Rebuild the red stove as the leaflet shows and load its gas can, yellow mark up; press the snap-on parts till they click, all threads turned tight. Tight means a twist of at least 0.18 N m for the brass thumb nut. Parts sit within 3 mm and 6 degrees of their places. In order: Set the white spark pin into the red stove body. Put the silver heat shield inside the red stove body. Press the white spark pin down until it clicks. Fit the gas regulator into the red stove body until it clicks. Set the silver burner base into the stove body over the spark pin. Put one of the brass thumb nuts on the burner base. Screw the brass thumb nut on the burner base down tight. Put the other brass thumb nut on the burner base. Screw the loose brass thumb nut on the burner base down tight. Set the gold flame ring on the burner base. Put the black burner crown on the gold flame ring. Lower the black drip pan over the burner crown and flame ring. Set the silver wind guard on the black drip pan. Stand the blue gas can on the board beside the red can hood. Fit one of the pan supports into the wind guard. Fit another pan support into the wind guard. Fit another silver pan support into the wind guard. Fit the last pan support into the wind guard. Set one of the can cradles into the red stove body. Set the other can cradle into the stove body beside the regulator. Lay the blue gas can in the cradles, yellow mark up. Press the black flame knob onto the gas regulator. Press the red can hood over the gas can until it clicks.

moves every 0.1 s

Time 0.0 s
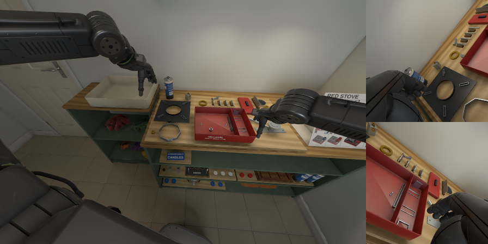C545 R575593333500600500533500594081t513490603i518589604m503590605r489590602l476588586e616539253 L467560356500600500467500406081t513510603i518411604m503410605r489410602l476412586e398515288 E519545

R500499499 L500499499
L499499499
L497498499
L492497500501499500500
L486494501501497499500e495500493
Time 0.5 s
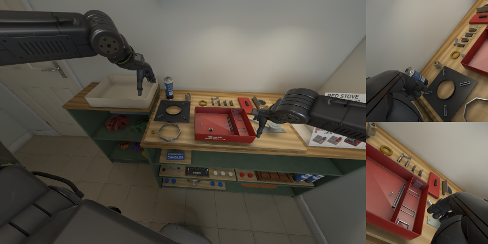C545 R575593334500600500533500594081t513490603i518589604m503590605r489590602l476588586e616539253 L465560356500600500467500405081t513510603i518411604m503410605r489410602l476412586e397516288 E519545

L479492502502496499500e493500489
L473490502502495498500e490502485
R500500498 L467490503502495497500e487505483
L463490502502495496500e485508481
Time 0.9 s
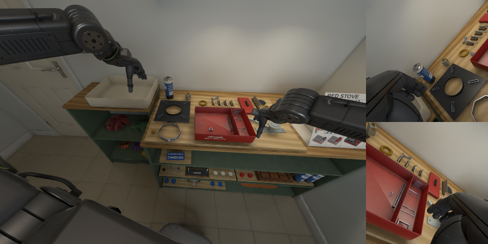C545 R575593333500600500533500594081t513490603i518589604m503590605r489590602l476588586e616539253 L456557358503600502473503404081t513510603i518411604m503410605r489410602l476412586e393517283 E519545

L459490502502494496500e483510479
L457492501502494495500e482514478
L456494500501495494500e482518479
L457497498501496492500e481522479
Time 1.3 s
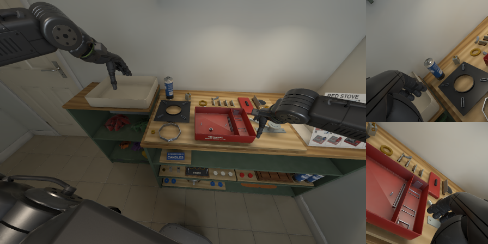C545 R575593333500600500533500594081t513490603i518589604m503590605r489590602l476588586e616539253 L441554358510599505479507402081t513510603i518411604m503410605r489410602l476412586e387522275 E519545

L460501498501497491500e482526481
L464504498501499490500
L470508499501501490500e485534489
L478510500501503489500e488535495
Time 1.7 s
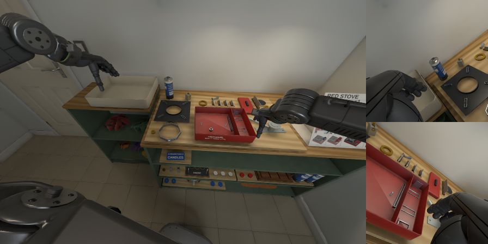C544 R576593334500600500533500594081t513490603i518589604m503590605r489590602l476588586e616540253 L430556359523597506481511402081t513510603i518411604m503410605r489410602l476412586e381532269 E519545

L487513501501505489500e491536501
L497513503501508490500e494536507
L506512506502510491500e497535513
L514510508503512492500e500531518
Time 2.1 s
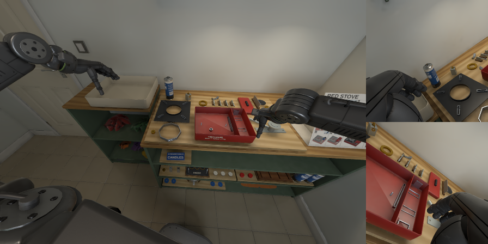C544 R576593334500600500533500594081t513490603i518589604m503590605r489590602l476588586e616540253 L429561360535593505474515405081t513510603i518411604m503410605r489410602l476412586e378544270 E519545

L521506509504514494500e503526522
L526502509505515495500e505520525
L530497509506516497500e508514527
L532493509507516499500e510509527
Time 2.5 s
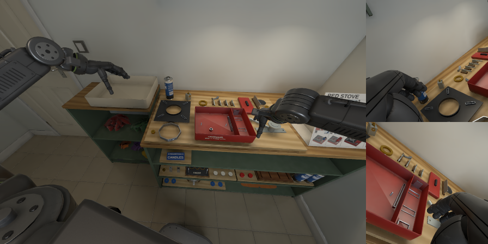C545 R576593334500600500533500594081t513490603i518589604m503590605r489590602l476588586e616539253 L438561364541591503458522412081t513510603i518411604m503410605r489410602l476412586e380552277 E519545

L532490508508515501500e511503527
L531487507508515503500
L528484506509514504500
L525481505509513505500
